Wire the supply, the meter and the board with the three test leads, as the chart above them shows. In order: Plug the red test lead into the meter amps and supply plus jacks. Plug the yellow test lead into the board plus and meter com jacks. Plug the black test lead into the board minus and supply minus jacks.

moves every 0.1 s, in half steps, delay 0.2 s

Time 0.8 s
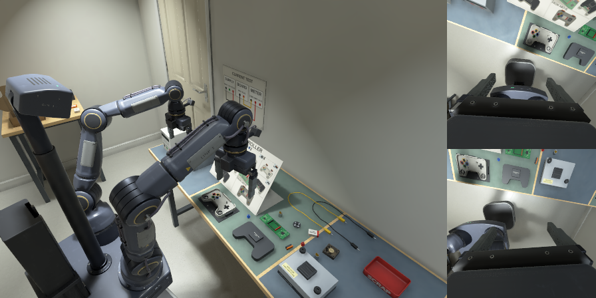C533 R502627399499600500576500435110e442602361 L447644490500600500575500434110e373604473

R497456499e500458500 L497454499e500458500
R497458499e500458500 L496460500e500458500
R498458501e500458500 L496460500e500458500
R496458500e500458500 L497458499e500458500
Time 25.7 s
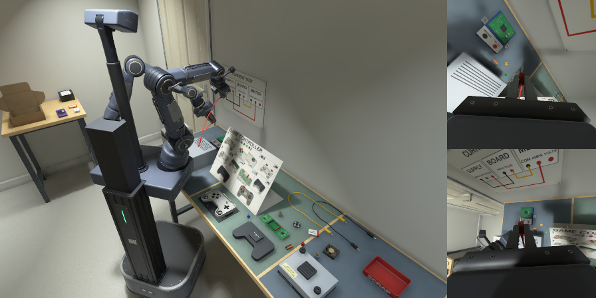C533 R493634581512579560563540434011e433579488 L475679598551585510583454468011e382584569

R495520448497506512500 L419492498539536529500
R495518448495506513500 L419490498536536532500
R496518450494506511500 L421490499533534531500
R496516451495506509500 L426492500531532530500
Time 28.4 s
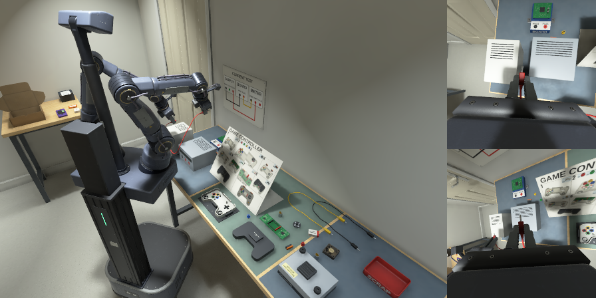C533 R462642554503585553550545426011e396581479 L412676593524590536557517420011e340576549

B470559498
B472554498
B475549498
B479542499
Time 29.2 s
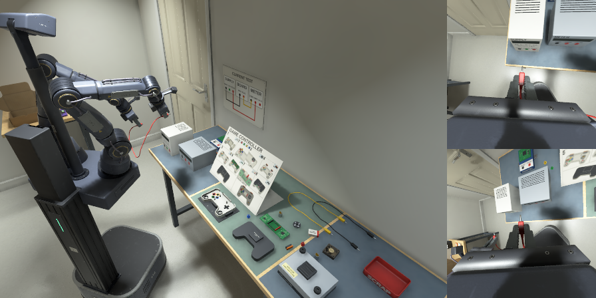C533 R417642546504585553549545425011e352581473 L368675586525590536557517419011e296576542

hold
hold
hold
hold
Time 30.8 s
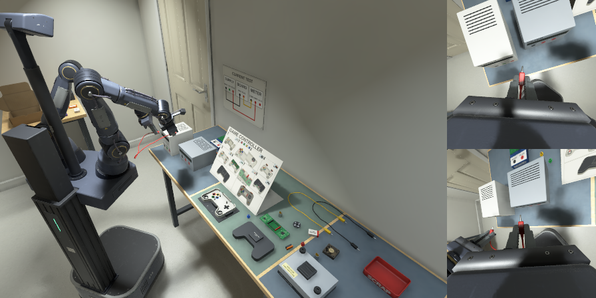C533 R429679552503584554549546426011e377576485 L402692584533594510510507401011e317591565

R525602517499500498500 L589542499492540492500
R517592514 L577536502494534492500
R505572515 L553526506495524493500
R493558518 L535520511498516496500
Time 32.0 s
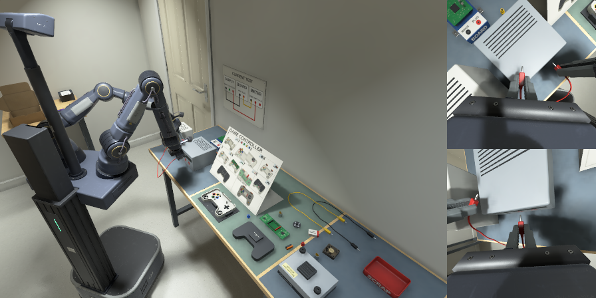C533 R428719564503584554550545426011e418592522 L430707591540591489473500404011e334625585

R482540519 L503512503
R484536518 L500512500
R486528513 L497512499
R491520508 L496510500
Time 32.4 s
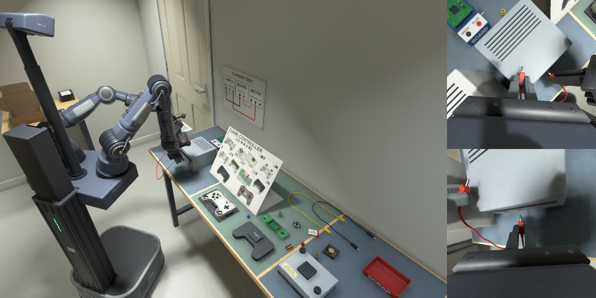C533 R425728569504584554550545426011e423600533 L431710593540591489473500404011e336628585

R493510505 L496510500
L497508499
L497506499
L497506499
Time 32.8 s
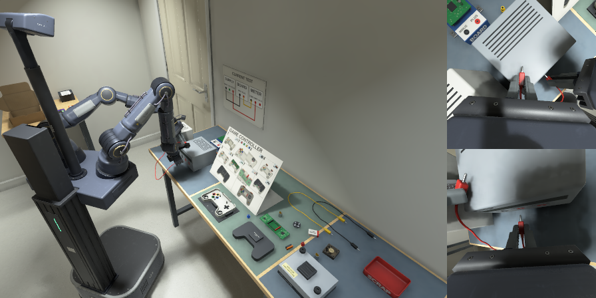C533 R424731570504584554550545426011e424603537 L431713593540591489473500404011e336629585

L497506499
hold
hold
hold
hold
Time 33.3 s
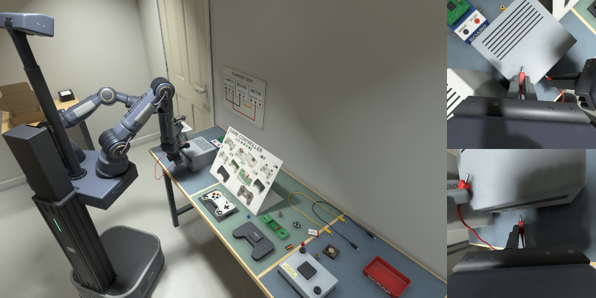C533 R424731570504584554550545426011e424603537 L431713593540591489473500404011e336630585

R502498499502500499500
R504498500
R507498501501498497500
R505498502
R505500502
R503502503
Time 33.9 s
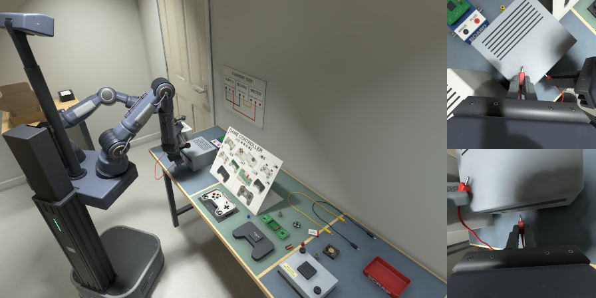C533 R425731570504584554551545427011e424604537 L431713593540591489473500404011e336630585

R504502505
R502500506
R502500504
R502502504
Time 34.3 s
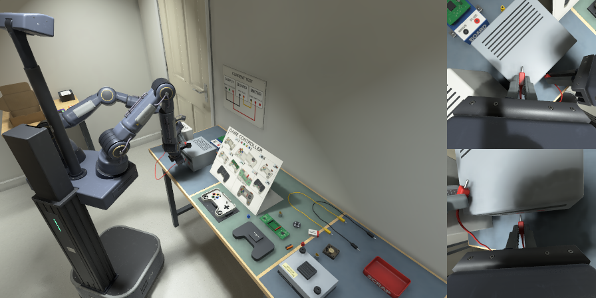C533 R427732571504584554551545427011e425604537 L431713593540591489473500404011e336630585

R503502503
R503502503
R497498499 L497498499
hold
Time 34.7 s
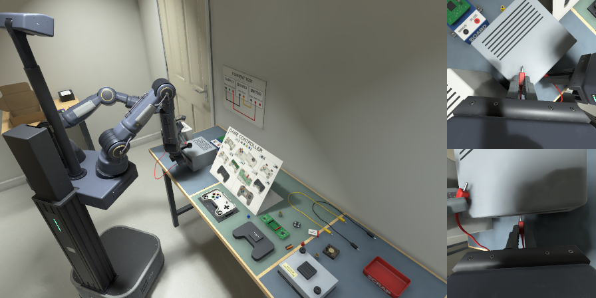C533 R427732572504584554551545427011e425605537 L431713593540591489473500404011e336630585

hold
hold
hold
hold
L497508499
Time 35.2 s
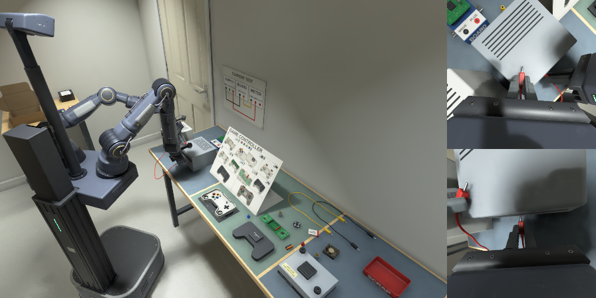C533 R427732572504584554551545427011e425605538 L431713593540591489473500404011e336630585

L497518499
L497520499
hold
hold
hold
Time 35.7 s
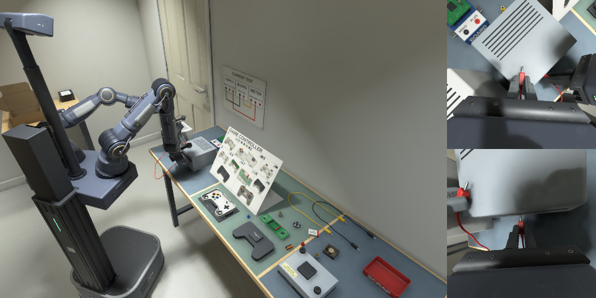C533 R427732572504584554551545427011e425605538 L431713593541591489473500404011e336630586

R500498500
R503498503
R509498505
R512498508
R510500509
R509500507
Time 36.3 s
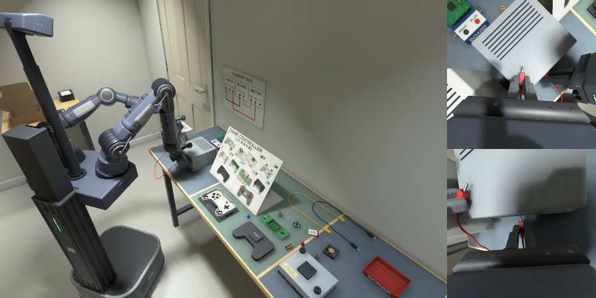C533 R428732572504584554551545427011e425605537 L431713593541591489473500404011e336630586

R510498509
R513498510
R516498511
R516498511
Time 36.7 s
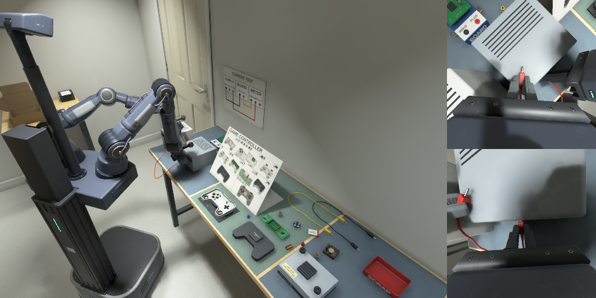C533 R429732573503584554551545427011e425604537 L431713593541591489473500404011e336630586

R513498510
R516498511
R516498513
R519498514
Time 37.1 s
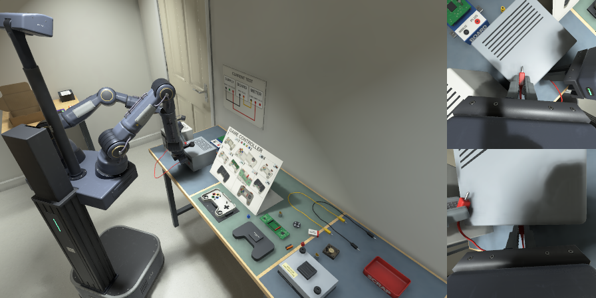C533 R430732573503584554551545427011e425604536 L431713593541591489473500404011e336630586

R519498514503502497500
hold
R519498514503502497500
hold
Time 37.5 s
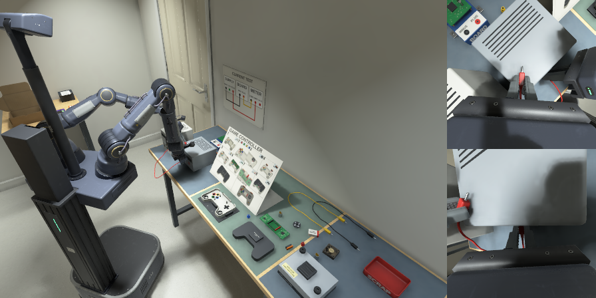C533 R430732573502585553551545426011e426604536 L431713593541590489473501404011e336630586

hold
R503498503501500497500
R506498504503502497500
hold
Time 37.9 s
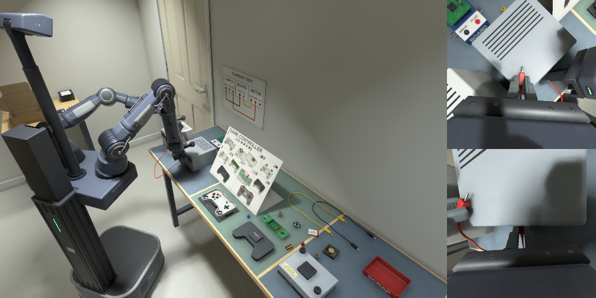C533 R430732573502585553550545426011e425604536 L431713593541590489473501404011e336630586

R509498505
hold
hold
R503498501
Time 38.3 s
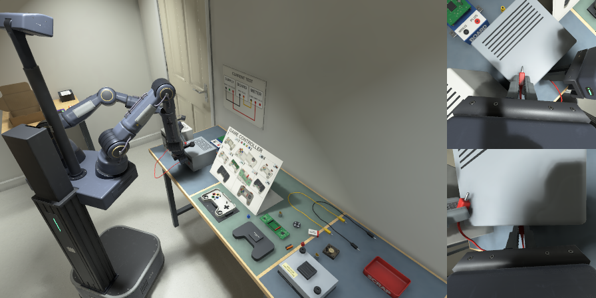C533 R430732573502584553550545426011e426604536 L431713593541591489473500404011e336630586

R497498499
R497498497
hold
hold
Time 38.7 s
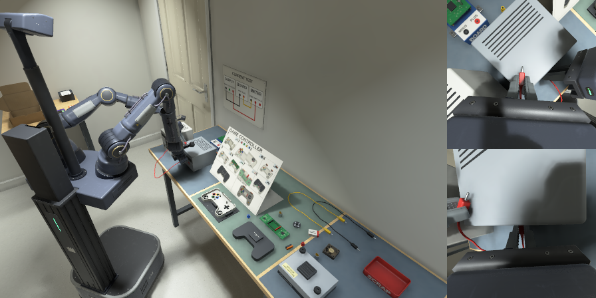C533 R430732574503584554550545426011e425604537 L431713593540591489473500404011e336630586

R497498497500500500512
hold
hold
hold
hold
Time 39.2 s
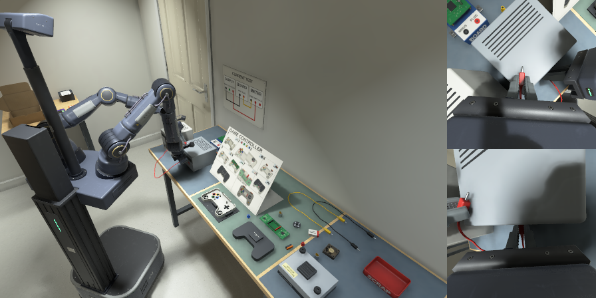C533 R429732573503584554550545426023e425604537 L431713593541591489473500404011e336630586

hold
R497496499 L497518499
R497494497 L497514499
R496488491 L495504498
R494480481 L491488495
R494462472 L477472486501494502500
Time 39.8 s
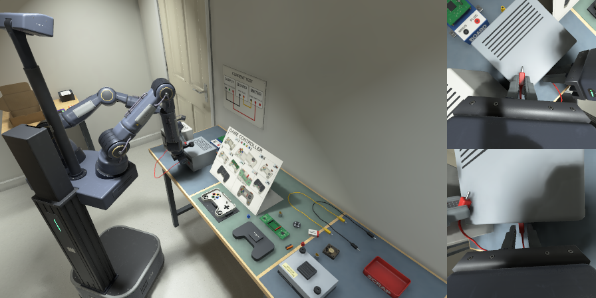C533 R429731573503584554550545426023e425603535 L431713593540591489473500404011e336630585

R501440462 L456458473503488501500
R509422455 L435456461503482503500
R518408451 L418462453504476505500
R522406460500498500500 L411472456505472507500
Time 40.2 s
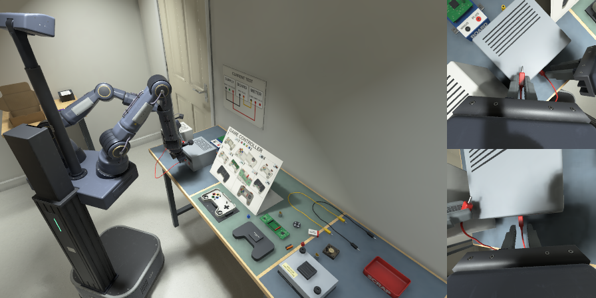C533 R430722567503584554550545426023e418592523 L425707589540591492478501402011e330615582

R519410474497494499500 L410484463505468507500
R508424509493488503500 L420504480507466506500
R499438548485480506500 L430526500509462505500
R493452579482474508500 L439542515509458505500
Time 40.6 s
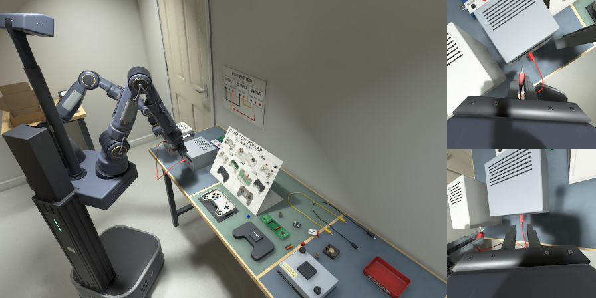C533 R434700561501585553553544428023e403581510 L405703581537593506503505400011e324598569

R489458596482472510500 L445550524510454502500
R486462598484474509500 L450550526511456500500
R483466592486474508500 L457548525510462498500
R481476582491478508500 L466540521509468496500
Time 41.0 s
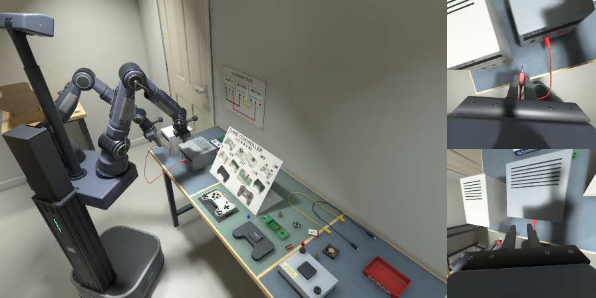C533 R433691580486591540564539434023e402581518 L393713585530592523534512407011e329598554

R480492565493488505500 L479530518506480498500
R480504554497494503500 L492522512504488500500
R481510547501496502500 L502518510502492499500
R482514543 L505516507502494499500
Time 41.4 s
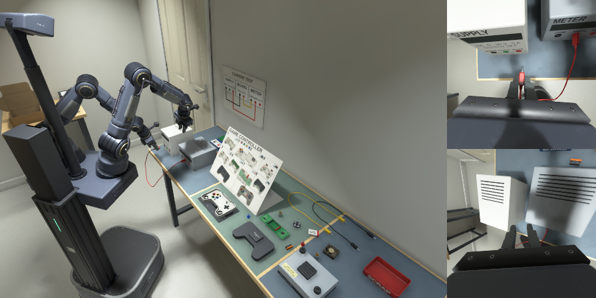C533 R430688594478592533570538439023e403584530 L389720589527591532549516414011e335603545

R480514544500498500500 L505516507502496499500
R480514544 L505516507502496499500
R480514544500498500500 L506516508
R482514543500498500500 L506516508502496499500
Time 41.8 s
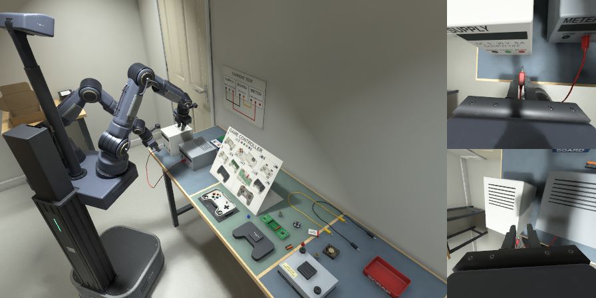C533 R426692604477592532571539441023e403587538 L390724591526590534553517417011e338607544

R483514540498498501500 L506518508502496499500
R484516533 L507520510
R487518525 L507524512502498499500
R491518515 L509522511
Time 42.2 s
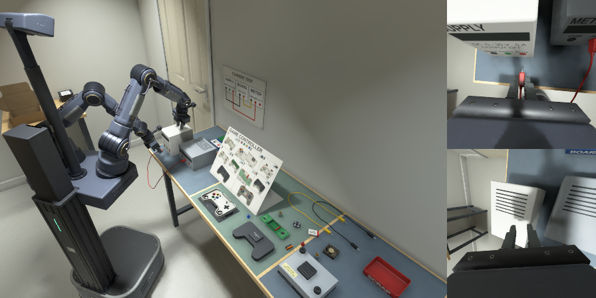C533 R423695613476592531571538441023e403591545 L392728593525590536555517418011e341612545

R495516504 L508516508
R498514501 L502512506
R497510499
R497508499
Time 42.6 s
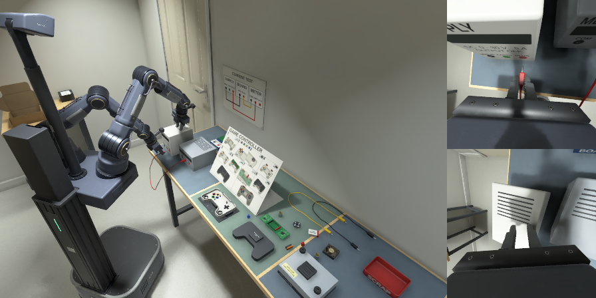C533 R422699616476592531571538441023e404593548 L394732596525590537556518419011e344616546

R497508499500498500500
R499506498
hold
hold
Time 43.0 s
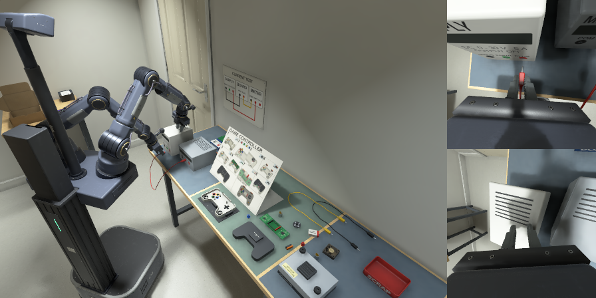C533 R421701616475592531571539442023e405594549 L394733596525590537556518419011e344616546

hold
L500498500
L503496503499498498500
L505496502
L505494502
L505494502
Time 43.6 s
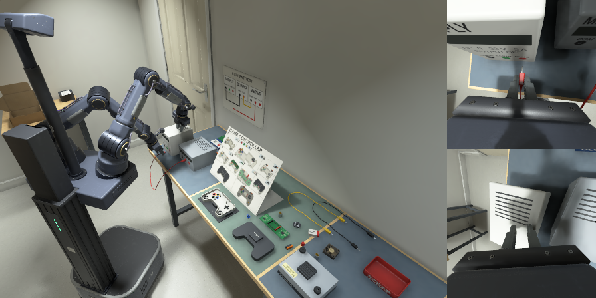C533 R422701616475592530571539442022e405594549 L395732596525590537557517419011e344616546

L504494505
L504496505
L503500503
L503502503
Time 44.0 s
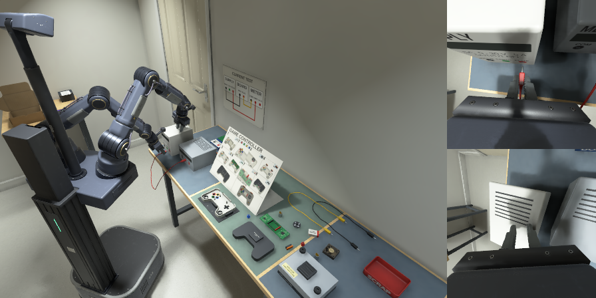C533 R422701616475592530571539442022e405594549 L396732597525590537557517419011e344616547

L503502503
L503502503
L503502503
L502502504
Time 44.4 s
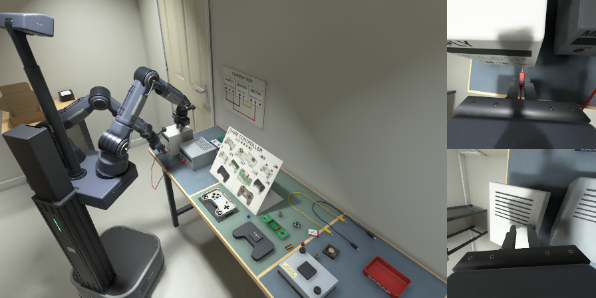C533 R422701616475592530571539442022e405594549 L397732598526589537557517419011e344617548

L502502504
R497498499 L497498499
hold
hold
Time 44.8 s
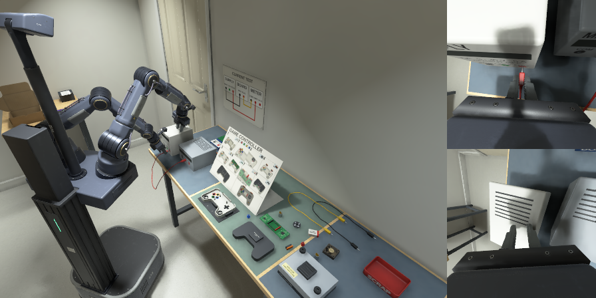C533 R421701616475592530572539442023e405594549 L398733598526589537557517419011e344618549

hold
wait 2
R497510499
R497518499
R497520499
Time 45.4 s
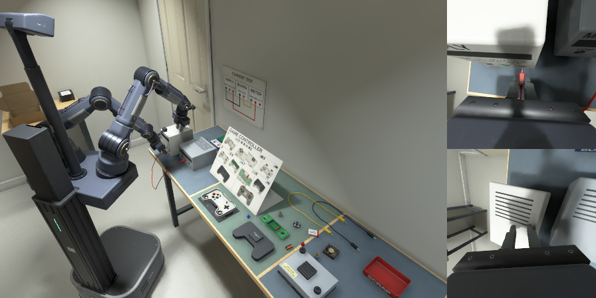C533 R422701616475592531572539442022e405594548 L398733598526589537557517419011e344618548

hold
hold
hold
L501498502
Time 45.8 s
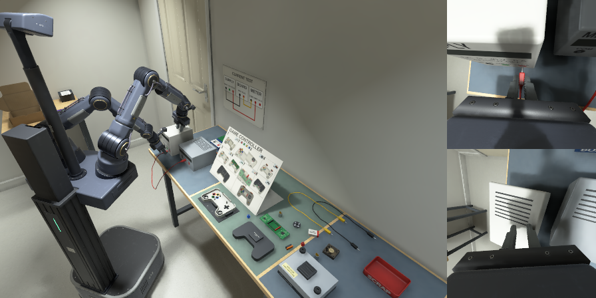C533 R422701616475592530572538442021e405594549 L398733598526589537557517419011e345618549

L504498505
L507498506
L509500507
L513500510
L513500510
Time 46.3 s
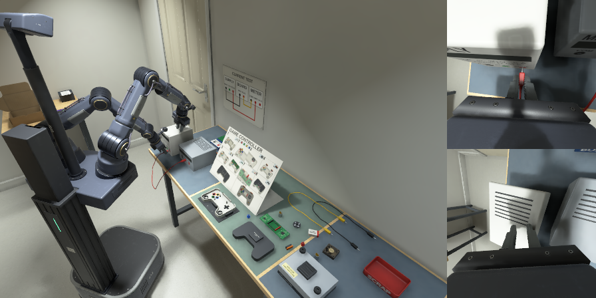C533 R422701616476592530572538442022e405594549 L398733599525590537557517419011e345618549

L510500509
L513498510
L516498511
L516498513
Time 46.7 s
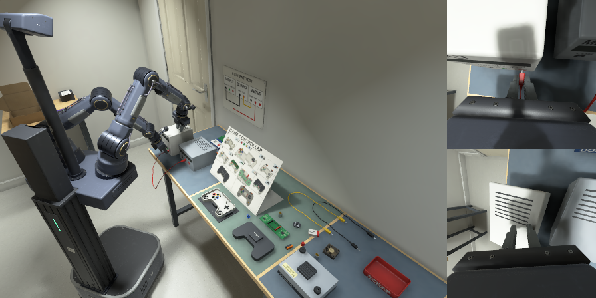C533 R422701616476592531572538442022e405594549 L399732599524590536557517419011e345619551

L516498513
L519498514
hold
L516496513
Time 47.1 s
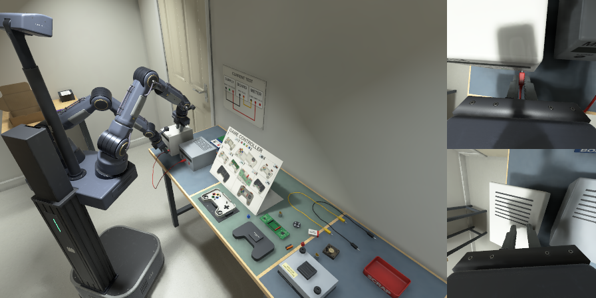C533 R422701616476592531572538442022e405594549 L400732600524590536557517419011e345619551

L516496513
hold
hold
L503498503501500497500
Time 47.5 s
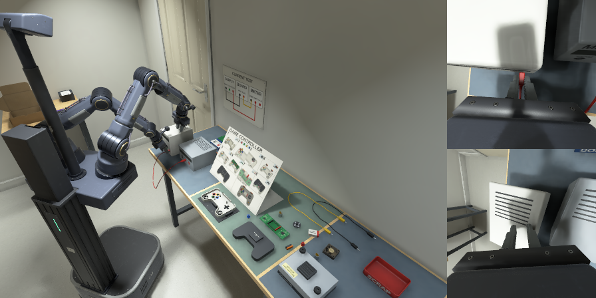C533 R422701616476592531572538442022e405594549 L400732600523590536557517419011e345619552

L506498504503500497500
L506496504
R497520499
L506496504
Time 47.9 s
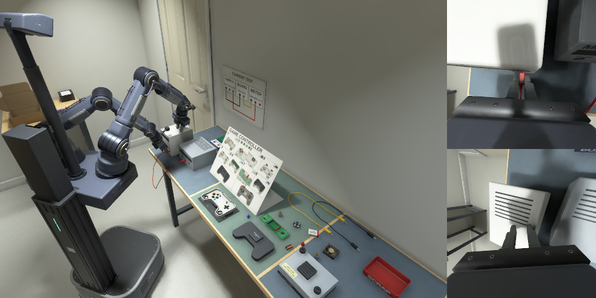C533 R422701616476592530572538442021e405594549 L400732600524590536557517420011e345619551

hold
hold
L501496502
L497496499
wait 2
L497498499500500500500
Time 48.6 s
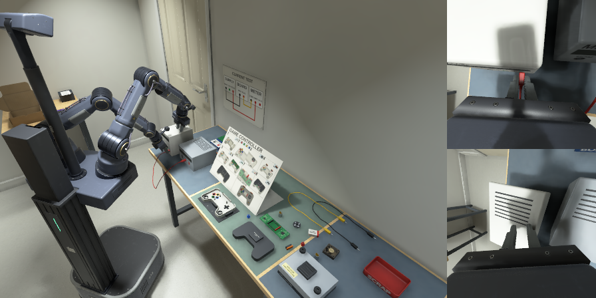C533 R422701616475592530572538442021e405594549 L400732600524590536557517419011e345619551

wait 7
L498498501500500500512
hold
hold
hold
hold
L499500498
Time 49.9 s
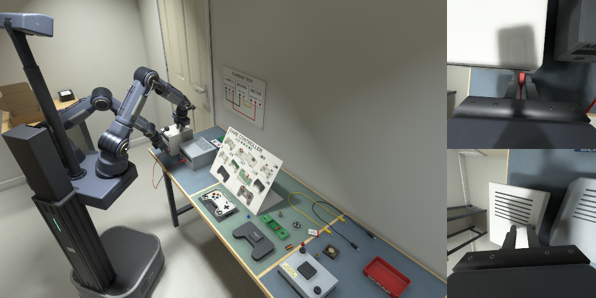C533 R422701616475592530572538442021e405594549 L400732600524590536557517419023e345619551

hold
R497518499 L497498497
R497512499 L494494496
R497500499 L490484491
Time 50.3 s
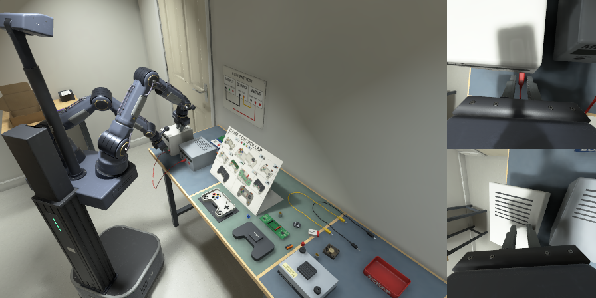C533 R422701616475592530572538442022e405594549 L400732600524590536557517419023e345619551

R497484499 L484474483
R499460498 L470460471
R496438495 L455446461
R500430485 L445432458
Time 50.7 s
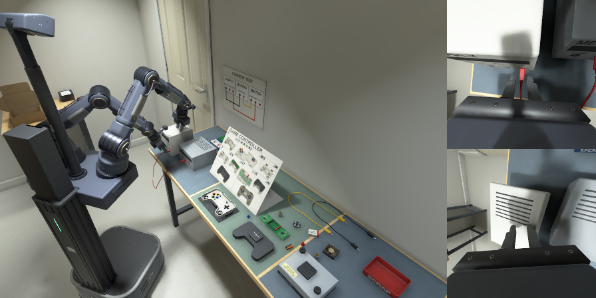C533 R422697616475592530572538442023e404592547 L397727597524590536557517419023e342613547

R507428471500500500500 L442424462
R516432456 L444420472500500500500
R520436446 L451422482
R517452449 L463438490500500500500
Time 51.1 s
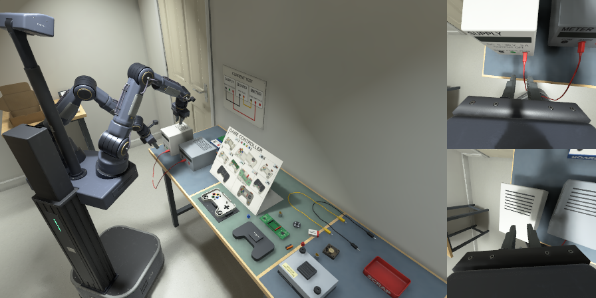C533 R424682610475592531571539442023e401586537 L385711589525590536557517419023e330597540

R511470465 L479460496
R506486484 L488482498
L496494500
R497498499
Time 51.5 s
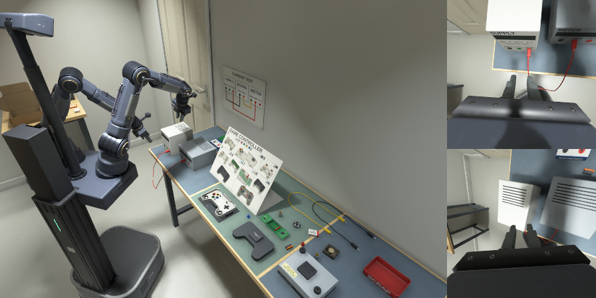C533 R427675602475592531571539442023e400583530 L380702588525590536557517419023e322590538

hold
hold
B500498498
B501493495
B501487489
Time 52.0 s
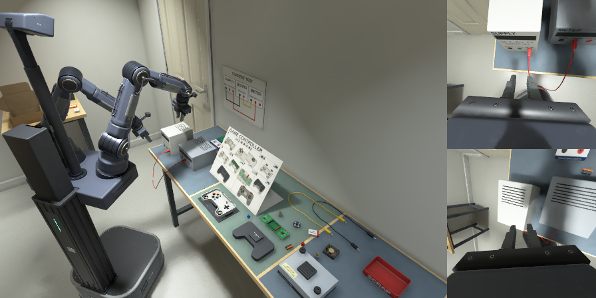C533 R427675602475592530571539442023e400583529 L380702588525590536557517419023e322590538

B502480483
B502473477
B503467473
B503461467
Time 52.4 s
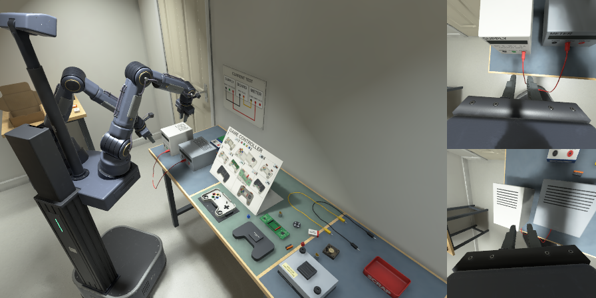C533 R439675595477592531569538438023e409583523 L392702583527590535553517417023e331590536

B504455463
B504450458
B503446455
L496498500 B503440450
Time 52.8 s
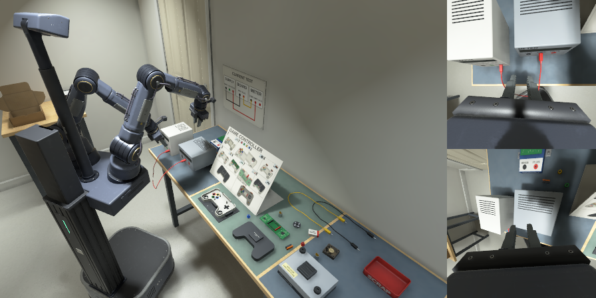C533 R462675579480592534563539432023e428583508 L414702571530590533545517412023e352590529

B504438448
B504433444
R499500498 B503432443
B503430441
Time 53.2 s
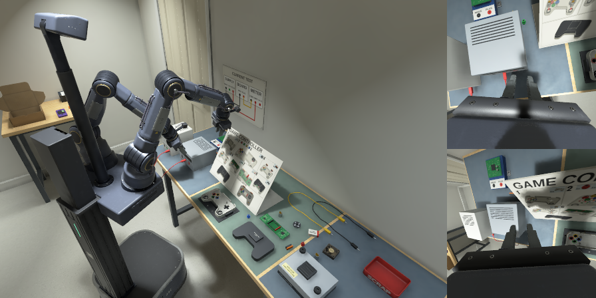C533 R495675548485592536552539424023e452583482 L446702547534590528531517406023e380590514

B504426438
B504427439
B504425438
B504425438
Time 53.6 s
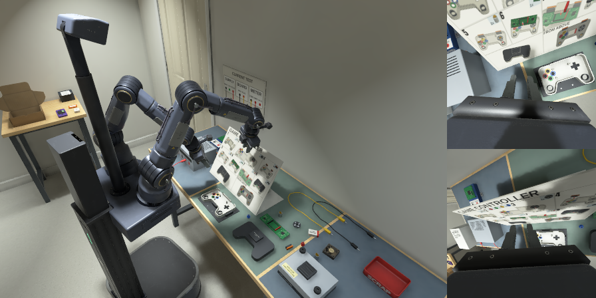C533 R532675500492592539535539415023e474583448 L484702509539590520512517402023e409590493

B504429440
B503428439
B503432443
B504434445
